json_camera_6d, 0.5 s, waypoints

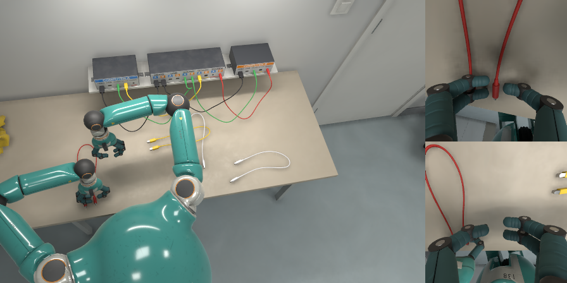R -418 57 1329, 0 56 83, 95 -27 18, 21, tips 0 -20 129, 12 19 130, -12 18 131. L -491 239 1338, -13 60 79, 93 -20 31, 20, tips 0 19 129, 12 -18 130, -12 -19 131. Base. Camera 1347, 10 -45 -89
{"right": {"position": [-0.418, 0.057, 1.329], "rotation": [-0.325, -0.782, 0.531, 0.946, -0.268, 0.184], "gripper": 0.021, "thumb": [0.000, -0.020, 0.129], "index": [0.012, 0.019, 0.130], "middle": [-0.012, 0.018, 0.131]}, "left": {"position": [-0.491, 0.239, 1.338], "rotation": [-0.348, -0.773, 0.530, 0.928, -0.203, 0.313], "gripper": 0.020, "thumb": [0.000, 0.019, 0.129], "index": [0.012, -0.018, 0.130], "middle": [-0.012, -0.019, 0.131]}, "base": [0.000, 0.000, 0.000]}

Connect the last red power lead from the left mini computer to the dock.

{"right": {"position": [-0.418, 0.058, 1.329], "rotation": [-0.325, -0.782, 0.531, 0.946, -0.268, 0.184], "gripper": 0.022, "thumb": [0.000, -0.020, 0.129], "index": [0.012, 0.019, 0.130], "middle": [-0.012, 0.018, 0.131]}, "left": {"position": [-0.491, 0.239, 1.337], "rotation": [-0.349, -0.773, 0.529, 0.927, -0.203, 0.315], "gripper": 0.009, "thumb": [0.000, 0.015, 0.129], "index": [0.012, -0.011, 0.130], "middle": [-0.012, -0.011, 0.131]}, "base": [0.000, 0.000, 0.000]}
